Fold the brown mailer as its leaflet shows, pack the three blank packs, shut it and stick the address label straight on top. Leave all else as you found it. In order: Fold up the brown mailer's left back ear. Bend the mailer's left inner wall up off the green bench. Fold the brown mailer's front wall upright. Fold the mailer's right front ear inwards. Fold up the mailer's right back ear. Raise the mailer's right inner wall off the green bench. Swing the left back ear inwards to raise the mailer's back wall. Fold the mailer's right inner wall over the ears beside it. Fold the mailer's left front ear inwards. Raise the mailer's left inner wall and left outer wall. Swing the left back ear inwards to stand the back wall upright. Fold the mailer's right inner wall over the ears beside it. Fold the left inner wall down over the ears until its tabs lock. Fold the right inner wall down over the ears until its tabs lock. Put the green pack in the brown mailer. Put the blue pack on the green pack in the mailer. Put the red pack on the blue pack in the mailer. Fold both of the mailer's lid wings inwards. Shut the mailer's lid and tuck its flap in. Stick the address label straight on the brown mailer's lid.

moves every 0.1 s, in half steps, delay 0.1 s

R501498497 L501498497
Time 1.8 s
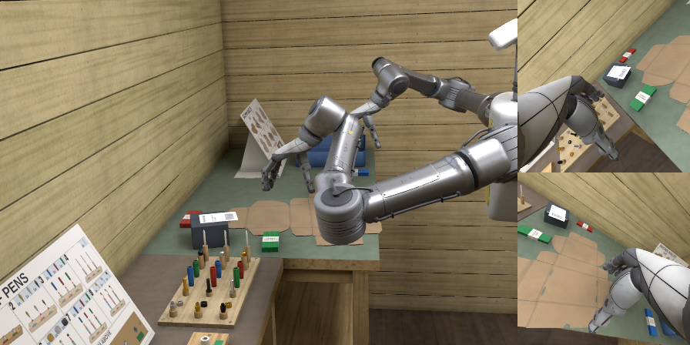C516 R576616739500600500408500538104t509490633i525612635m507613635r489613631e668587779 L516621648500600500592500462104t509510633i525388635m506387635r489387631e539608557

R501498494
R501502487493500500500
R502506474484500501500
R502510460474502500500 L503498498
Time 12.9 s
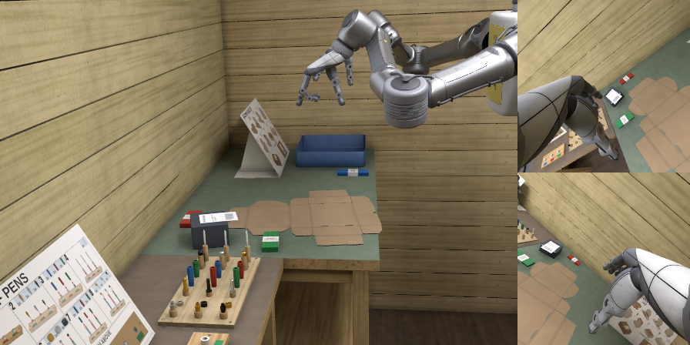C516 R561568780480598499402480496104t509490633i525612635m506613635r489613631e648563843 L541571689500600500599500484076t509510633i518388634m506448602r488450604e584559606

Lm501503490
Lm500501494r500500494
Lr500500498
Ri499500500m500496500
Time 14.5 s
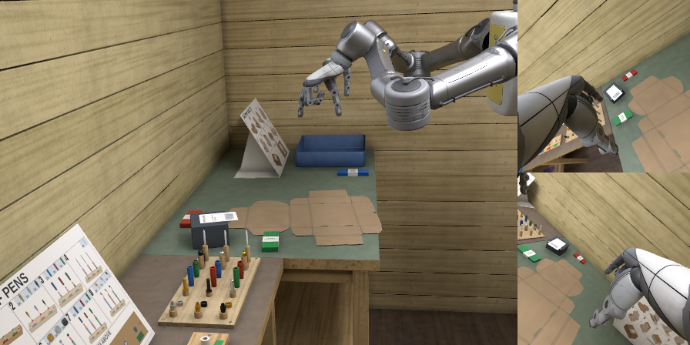C516 R558581777483598498402483489061t510498634i516603636m507547580r489543571e648568841 L540581690501600503600499497061t510502634i517397636m506453580r489457571e584560606

R473618467502482495500t500504500i500495500 L489598506510462498500t502491498i500510497e515566524
R475618467502482495500t500499500i500501500 L491598505510462498500t502491495i500510494e517566528
R475618467502482493500t500501500i500499500 L494598507508462499500t503490492i500509491e517564530
R473616467502482493500t500506500i500493500 L494598507508462499500t503491490i500509491e519562534
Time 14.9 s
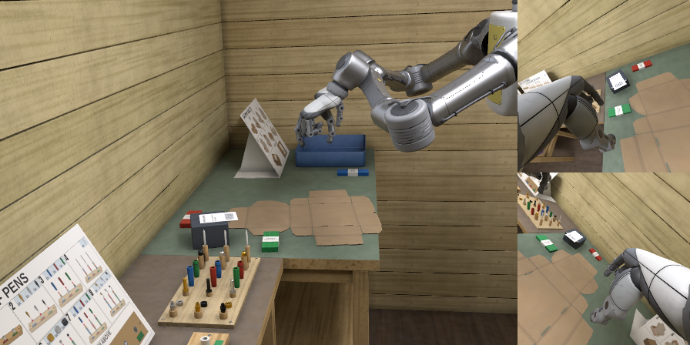C516 R552607770489599498404489476053t511503634i516598636m507547580r489543571e647580835 L537603692502599510597496525040t512489631i517411631m506453580r489457571e588574610

R473618467502482495500t501519500i501481500m500500497r500500497 L491598505509462497500t502491493i500509494e521560535
R473618467502482495500t500499500i500501500m500500501r499500500 L489598506509462497500t501493497i500504498e522556537
R473618467502482495500t499495499m500500501r500500501 L489598506508462499500t500500499i500503500e523554539
R473618467502482495500 L491598505508462499500t500502500e523552540
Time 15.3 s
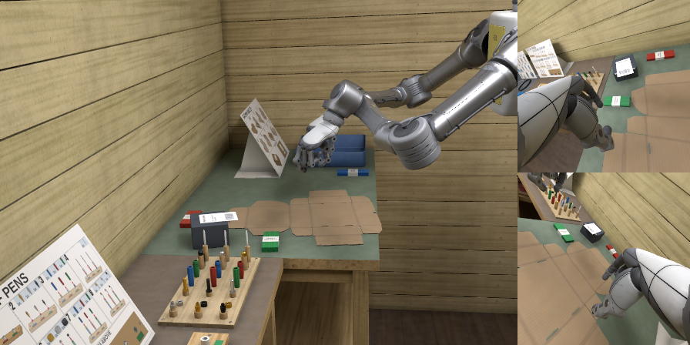C516 R546633763495600499408495462041t512511635i517590636m507547580r489543570e644589827 L534625694500598517585491551025t515478623i517420624m506453580r489457571e592587617

R474616469502482495500 L491596505508462499500t500501500e524548542
R472614470502484495500 L491596505508462499500t500497500e524544547
R482598479501490497500 L492596507508462499500t501496500e524542549
R495574491500496500500 L492598507510462498500t500500499i500502499e524538553
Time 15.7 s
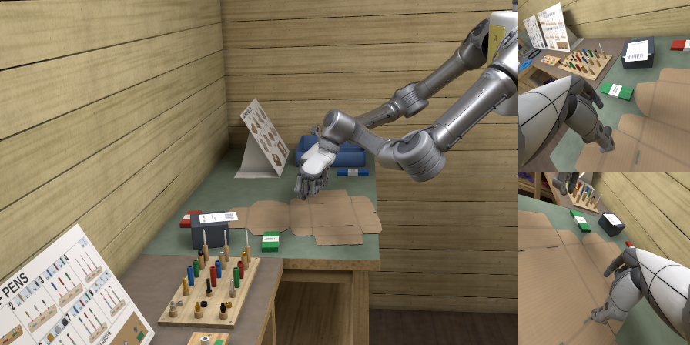C516 R540658757500600500413500451049t511506634i516596636m507547580r489543571e638596816 L531646695497597523567485573025t515479622i517422624m506453580r489457571e598597626

R502554499 L490596508510462498500t500499500i500500499e527538561
R504542500 L492592507508464499500t500499500e526534565
R504530499 L498562505504476500500i500499500
R502522499 L500524500503490501500t500499500
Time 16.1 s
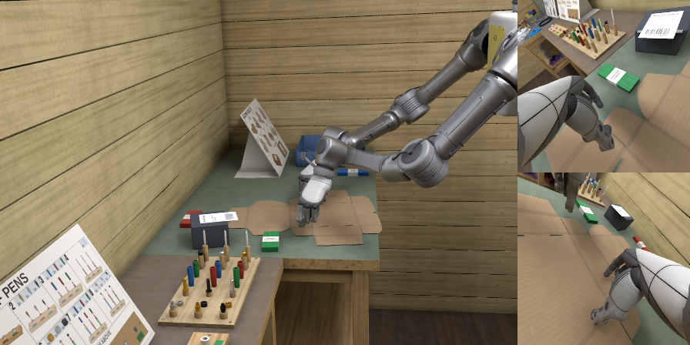C516 R540670756500600500413500450049t511506634i516596636m507547580r489543571e637600810 L529667698492596527545479587024t515477622i517422623m506453580r489457571e603606638

R502516499
R501514497
hold
R504514499
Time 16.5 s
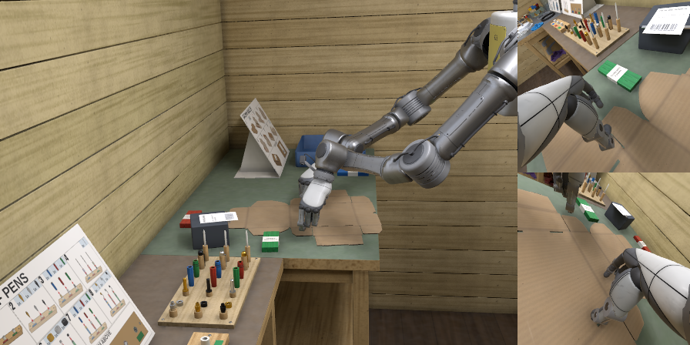C516 R540672756499600500413499450049t511506633i516594636m507547580r489543571e638601809 L529668697491596528544479587023t515477622i517422623m506453580r489457571e604607640

Ri500502500
Rt500501501
L500500500
L500514500
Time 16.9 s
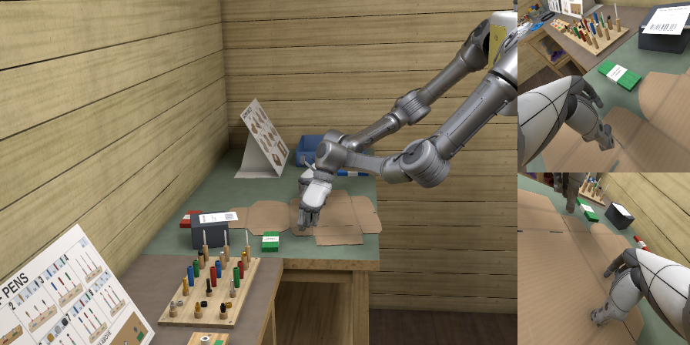C516 R540672756499600500413499450049t511505634i516594636m507547580r489543571e637601809 L529668697491596528544479587023t515477622i517422623m506453580r489457571e604607640

Ri500503499 L499530503
L501530502
Rt500502500i500504500 L501520502
R504514500 L501508504
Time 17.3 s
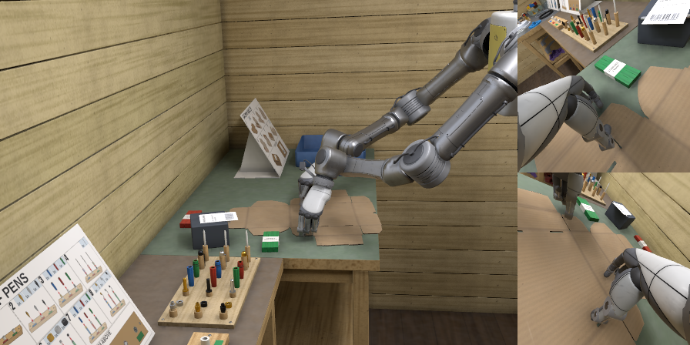C516 R540672756500600500413500450049t511505634i516594635m507547580r489543571e637601809 L529674698491596528544479587023t515477622i517422623m506453580r489457571e605608642

L502502510
L500500513i500500501
Ri501504500 L500500511
L500498504509500501500
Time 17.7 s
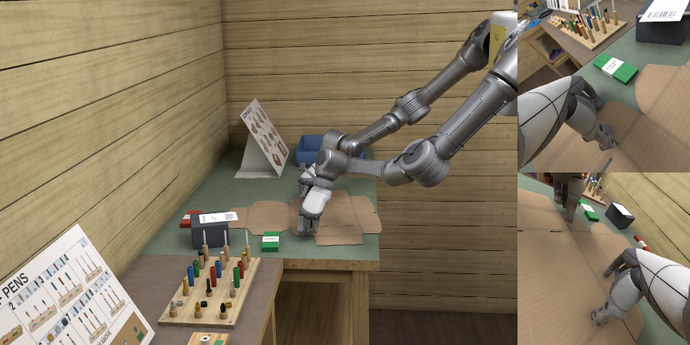C516 R540672756499600500413500450049t511506634i516595635m507547580r489543571e637601809 L529674700491596528544479587023t515477622i517422623m506453580r489457571e605608644

Ri501505500 L500494500522500501500
L500492496527500499500i500502500
L499490496529500498500i500503500e508504459
L499488498521502499500
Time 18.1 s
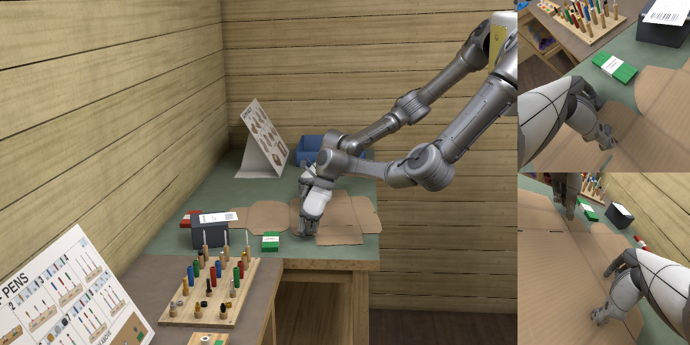C516 R540672756499600500413499450049t511506634i516595635m507547580r489543571e637601809 L529673700491591541543466584024t515477622i516419624m506453580r489457571e607609639

L501484502i501505499
L502480506
L501472508500500500500i501506498
Rt500502500i500506500 L503464520i501507498
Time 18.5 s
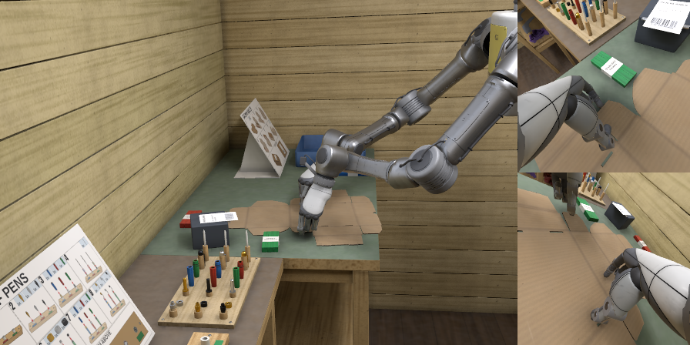C516 R540672756499600500413499450049t511506634i516595636m507547580r489543571e637601809 L529669700491588547544461581024t515477622i516419624m506453580r489457571e607609635

L505456532
L508462546i501507499
Ri501507499 L512476555i501507499
L515490563499502498500i501507500e489492547
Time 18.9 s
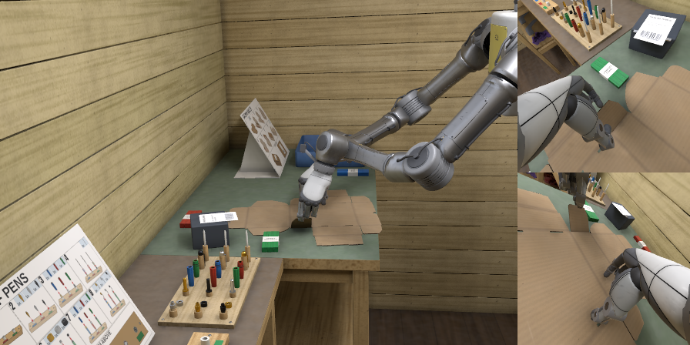C516 R540672756499600500413499450049t511506634i516595636m507547580r489543571e637601809 L529660706490588547543462581023t515477622i517421622m506453580r489457571e606608637

Rt500506500i500497500m500500499r500500499 L514500567e488490554
Rt501508501i500490501m500500496r500500497 L512508566497500497500i499498504e490490561
Rt500507501i500491501 L508512563496500500500i498495504e494490564
Rm500500497r500500497 L504512556496500501500i498497502e495486562
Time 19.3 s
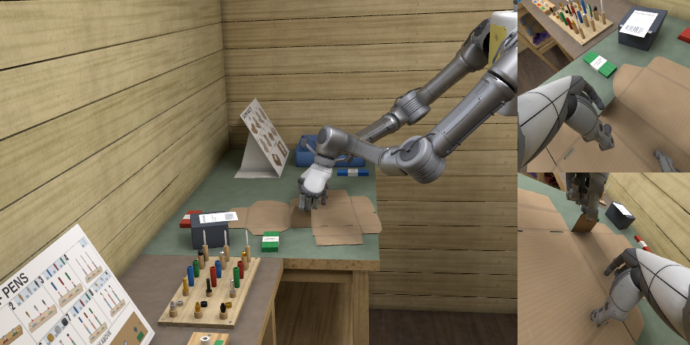C516 R539672756500600500413500450052t511505634i516599635m507547578r489543569e637601808 L532659720491589545544463582021t515477622i518427623m506453580r489457571e604606648

Rt500512500i500488500m500500497r500500497 L503520550496500500500i499497501e498486558
Rt501516499i501484500m500500497r500500497 L502528540i499498500
Rt501516499m500500497r500500497 L502532529496500501500i499498499
Rt501510500i501490500m500500497r500501497 L502530518
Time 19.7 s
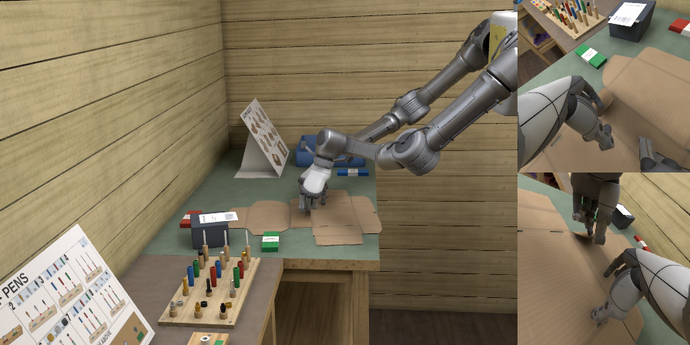C516 R539672756500600500413500450044t512510634i516592635m507547574r489543566e637601808 L532665730492590542543465583022t515477622i517423625m506453580r489457571e603604660

Rt499503500i500496500m500500497r500501497 L502528512498500501500
Rt499500500i500498500m500500497 L502520506
Rt499499500i500501500m500501499r500501499 L500508500
Rt499498500m500500502r500501501 L499480485
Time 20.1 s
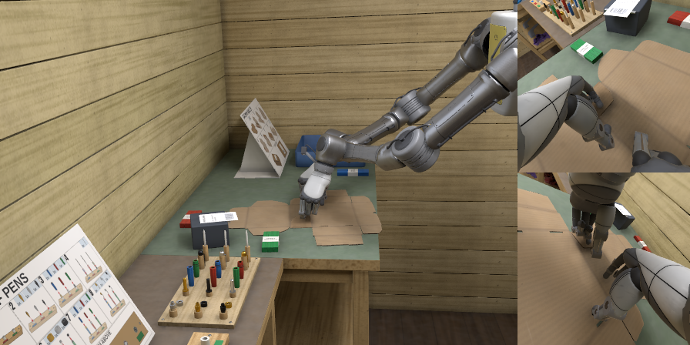C516 R539672756499600500413499450041t512512634i516590635m507547570r489545562e637601808 L532670732491591541544467583023t515477622i517422624m506453580r489457571e605603666

Rt499497500i500502500m500500504r500500503 L497452469
Ri500503500m500499504r500499504 L496444444e486502439
Rt499496500m500500503r500499504 L498450424e489504423
Rm500500503 L498456437i500501500
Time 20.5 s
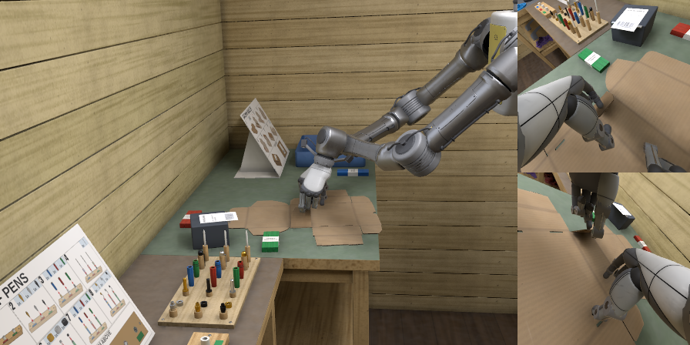C516 R539672756499600500413499450041t512512633i516591635m507547574r489544566e637601808 L532661724491591541544467584023t515477622i517422624m506453580r489457571e603604658

Ri500504501m500500503r500500502 L499462468
L500460487
Rr500500502 L499456492
Rt499496501m500500501 L499468492
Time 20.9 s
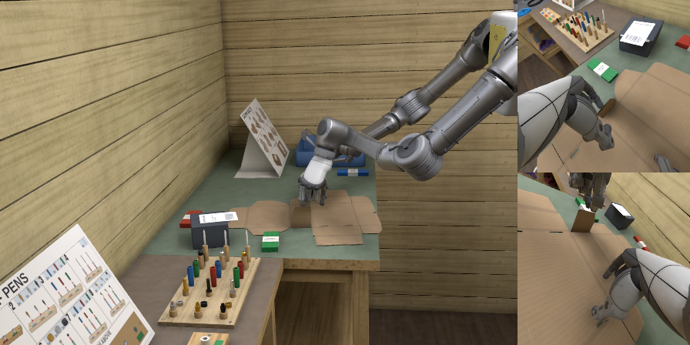C516 R539672756499600499413499450041t512512633i516590636m507547577r489544568e637601809 L532652717491591541544467583022t515477622i517423624m506453580r489457571e602604649

hold
Rm500500501
Rt499495500
L502500499
L521514469496498500500
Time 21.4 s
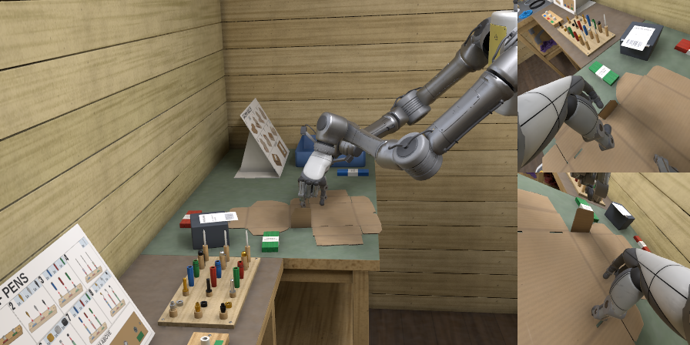C516 R539672756499600500413499450041t512512634i516590636m507547578r489544570e637601808 L531649716491591541544467583022t515477622i517423624m506453580r489457571e601604648

L543532431494496500500e527528441
L556542409492494501500e539536422
L559544406492494501500e546534423
L558546408492496501500e550530426
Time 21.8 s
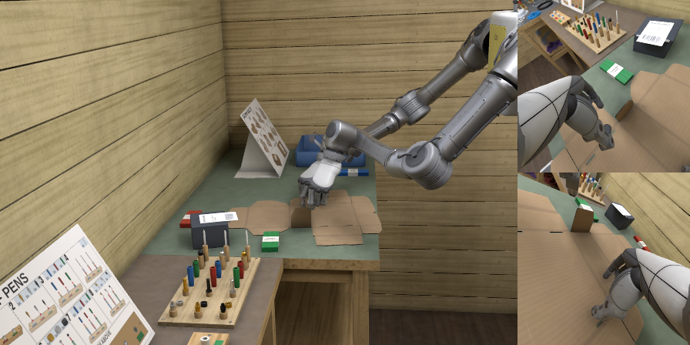C516 R539672756499600500413499450041t512512634i516590636m507547578r489544570e637601809 L539655704489592537542470586022t515477622i517423624m506453580r489457571e607609637

L556546409491496499500e551524426
L558546408491494499500e553520429
L557542411491494499500e552516432
L537528439494496500500
